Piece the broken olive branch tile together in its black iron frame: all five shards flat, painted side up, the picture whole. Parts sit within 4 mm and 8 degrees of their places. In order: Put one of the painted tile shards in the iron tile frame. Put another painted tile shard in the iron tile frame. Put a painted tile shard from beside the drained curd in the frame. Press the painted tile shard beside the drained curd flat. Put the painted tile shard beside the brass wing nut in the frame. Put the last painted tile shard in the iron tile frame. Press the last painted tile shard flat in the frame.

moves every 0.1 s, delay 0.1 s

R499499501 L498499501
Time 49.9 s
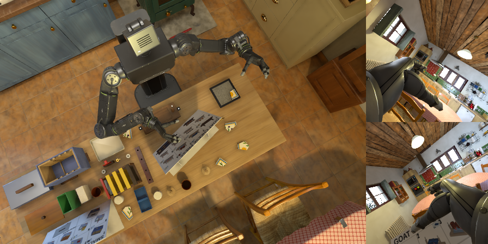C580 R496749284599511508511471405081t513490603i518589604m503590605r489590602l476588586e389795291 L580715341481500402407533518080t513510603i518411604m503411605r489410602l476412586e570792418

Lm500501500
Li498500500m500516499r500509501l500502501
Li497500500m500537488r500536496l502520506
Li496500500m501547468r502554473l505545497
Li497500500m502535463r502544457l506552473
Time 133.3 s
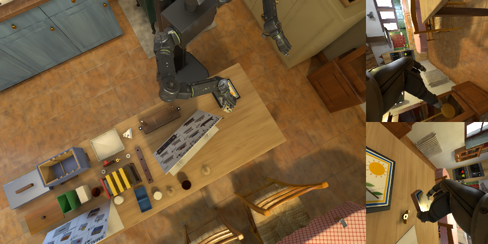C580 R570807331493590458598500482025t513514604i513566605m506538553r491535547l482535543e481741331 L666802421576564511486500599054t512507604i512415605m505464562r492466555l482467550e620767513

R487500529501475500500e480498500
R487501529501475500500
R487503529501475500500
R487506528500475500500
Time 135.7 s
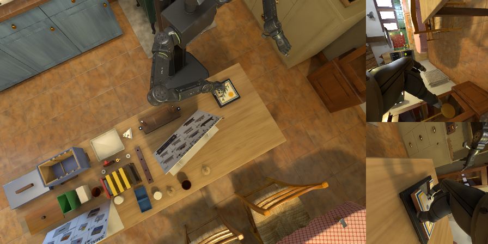C580 R559828359530590470572499570025t513514604i513566605m506538553r491535547l482535543e469754329 L666802420576564511486500599054t512507604i512415605m505464562r492466555l482467550e620767513

R500505499
Rt503522495r500501500
R498502501
R498502501
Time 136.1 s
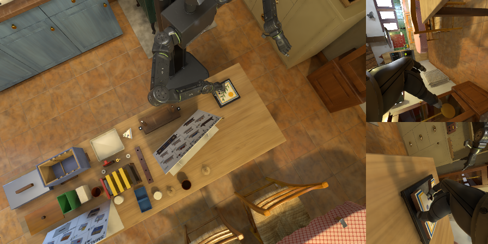C580 R559829358530590469572499570025t513514604i513566605m506538553r491536547l482535543e470755329 L666802421576564511486500599054t512507604i512415605m505464562r492466555l482467550e620767513

R498503500
hold
hold
R499501500t504516497i501484497
R499499500t501506499i500494499
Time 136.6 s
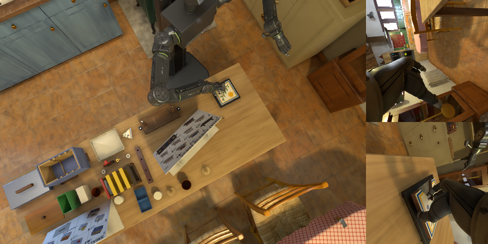C580 R559829359530590469572500569025t512514604i513566605m506538553r491536547l482535543e470755329 L666802421576564511486500599054t512507604i512415605m505464562r492466555l482467550e620767513

Rt500499500i500501500
Rt500498500
Rt500498500i501501500
Rt500498500i500502500
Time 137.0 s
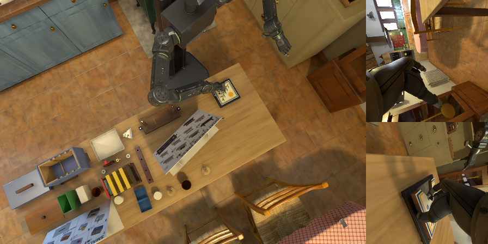C580 R559829358530590469572499569028t512512604i513568605m506538553r491536547l482535543e470755329 L666802420576564511486500599054t512507604i512415605m505464562r492466555l482467550e620767513

Rt500494500i500505500m500500501r500499501l500500501
R499499500i500504500m500499504
Rt501496500i500501500m500498506r500498505l500499503
Rt501499500m500499506r500499503l501498504
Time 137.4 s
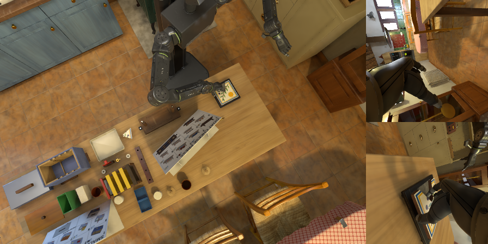C580 R559829358530590469572499569035t512507604i513572605m506537557r491535549l481534544e470755329 L666802420576564511486500599054t512507604i512415605m505464562r492466555l482467550e620767513

R499492501t501495500i500504500m500500505r500499506l501499505
R498478501t500490500i499510500l500500503
R496461500t500490500i500511500m500500502r500500504l500500502e489478504
R493447499l500500501e480477506
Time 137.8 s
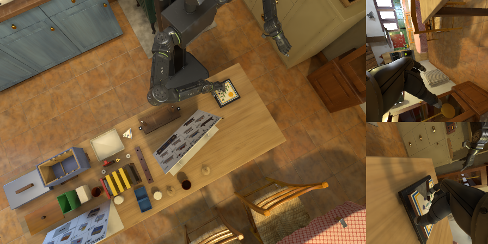C580 R559821358530590469572499569049t512497604i513582605m505536562r491534555l482533549e468751329 L666802420576564511486500599054t512507604i512415605m505464562r492466555l482467550e620767513

R489438499i500502500e469480507
R484434498500501500500l501500501e466479510
R478433497
R473435496
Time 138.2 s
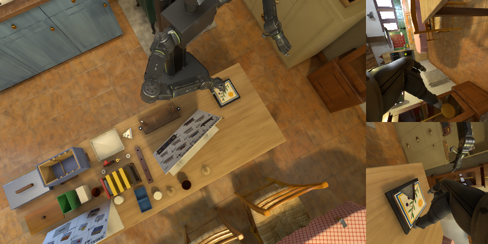C580 R554800357530590469573499569051t512496604i512583605m505536562r491534556l482533550e457744332 L666802421576564511486500599054t512507604i512415605m505464562r492466555l482467550e620767513

R467437495500500499500
R463440493
R458443492499501499500
R453446491
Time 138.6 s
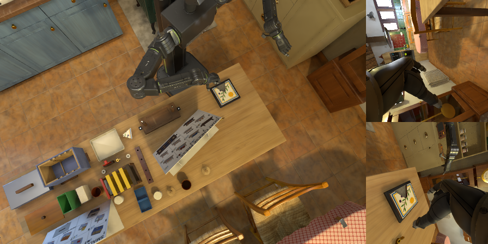C580 R542781355532589468573499568051t512496604i512583605m505536562r491534556l482533550e441745338 L666802420576564511486500599054t512507604i512415605m505464562r492466555l482467550e620767513

R449451490499502500500
R445456489499502500500
R442461487499502500500
R439466485499503500500
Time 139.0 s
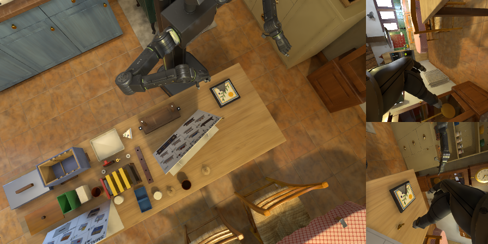C580 R527768351532589466574499567051t512496604i512583605m505536562r491534556l482533550e427752346 L666802420576564511486500599054t512507604i512415605m505464562r492466555l482467550e620768513

R442474485499503500500
R451483487499503500500
R460490490499502500500
R466493490499502500500
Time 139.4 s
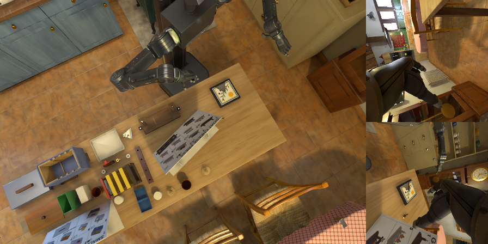C580 R510761347532588464576498565051t512496604i512583605m505536562r491534556l482533550e419762353 L665802420576564511486500599054t512507604i512415605m505464562r492466555l482467550e620768513

R467494490499502500500e483510519
R462496487499503500500e475499531
R455497485498504500500e469492542
R447498482497505499500e466488553
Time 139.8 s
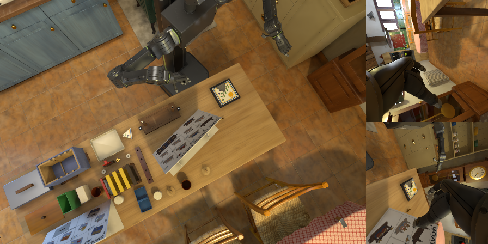C580 R498759343532587463578498563051t512496604i512583605m505536562r491534556l482533550e412764362 L666802420576564511486500599054t512507604i512415605m505464562r492466555l482467550e620767512

R441499479497506499500e468483558
R438499476496506499500e473479560 Le501499499
R436500473496507499500e479477557
R436500471495507498500e486477549
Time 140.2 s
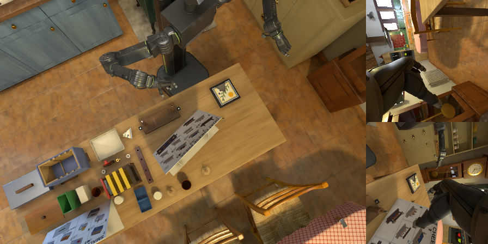C580 R476759333531585457582499557051t512496604i512583605m505536562r491534556l482533550e402759381 L665802420576564511486500599054t512507604i512415605m505464562r492466555l482467550e621767512

R436499469495508498500e491475542
R437502468495509498500e495478532
R438505467494510498500e497484525
R440511465494510498500e499487516
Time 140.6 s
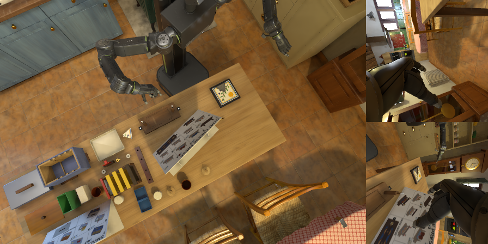C580 R456760323530581450587499549051t512496604i512583605m505536562r491534556l482533550e400752393 L665802420576564511486500599054t512507604i512415605m505464562r492466555l482467550e621767512

R441517464493510498500e499496510
R443524464494510498500e499504504
R446530465494511498500e499510499
R449537466494511498500e499516496
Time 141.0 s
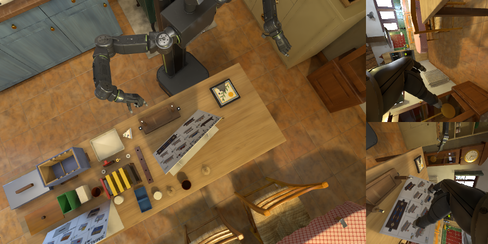C580 R439766312527577442591499541051t512496604i512583605m505536562r491534556l482533550e400752395 L665802420576564511486500599054t512507604i512415605m505464562r492466555l482467550e621767512

R453542468493510498500e499518494 Le500504499
R457547469494510499500
R461552472494510499500
R465556474494509499500
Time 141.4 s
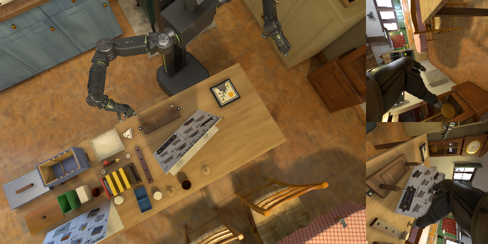C580 R423782300522571433595499530051t512496604i512583605m505536562r491534556l482533550e400758392 L665802420576564511486500599054t512507604i512415605m505464562r492466555l482467550e620768512

R468560477494509499500
R473563480495508500500
R478566483496507500500
R483566486497506500500
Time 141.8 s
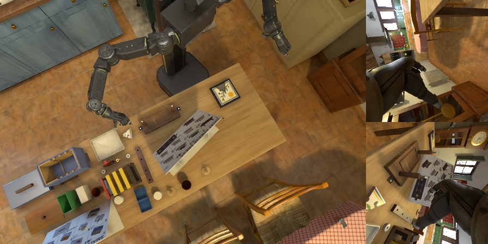C580 R415799293517567428597499523051t512496604i512583605m505536562r491534556l482533550e401767389 L665802420576564511486500599054t512507604i512415605m505464562r492466555l482467550e620768512

R487564490497505500500
R492558493498504501500e508533493
R496550496498503501500e508532495
R499537498
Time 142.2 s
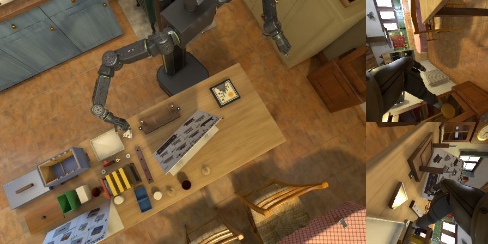C580 R411821290514565425598500518051t512496604i512583605m505536562r491534556l482533550e403777386 L665802420576564511486500599054t512507604i512415605m505464562r492466555l482467550e620768512

R500521500
R501508501500501500500
hold
R500500501
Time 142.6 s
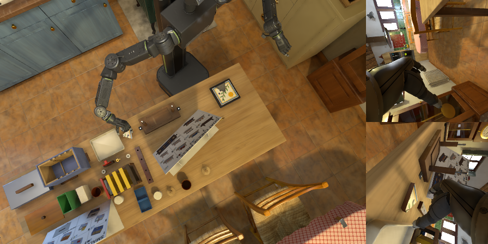C580 R411824290513565425599500517051t512496604i512583605m505536562r491534556l482533550e404780386 L665802420576564511486500599054t512507604i512415605m505464562r492466555l482467550e620768512

hold
R500501500t500502500i500498500
R501510497t500507501i500495501r500500499
R501520494t500501500i500499500r500499500
R501524495r500499500e508516490
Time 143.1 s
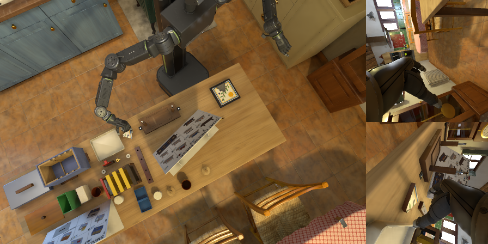C580 R411826289513565425599500517046t512500605i512580606m505536562r491534555l482533550e405782384 L665802420576564511486500599054t512507604i512415605m505464562r492466555l482467550e620768512

R500521497r500500501e508516493
R500515500t500499500r500501500
R500510501
hold
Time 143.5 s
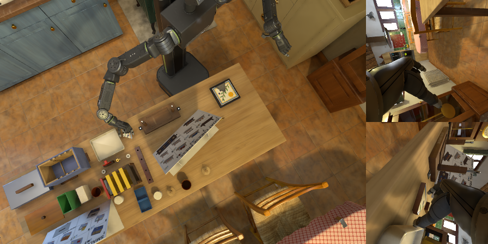C580 R411833288513565425599500517049t513498604i512581606m505536562r492534556l482533550e407786382 L665802420576564511486500599054t512507604i512415605m505464562r492466555l482467550e620768512

hold
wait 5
R501499501
hold
hold
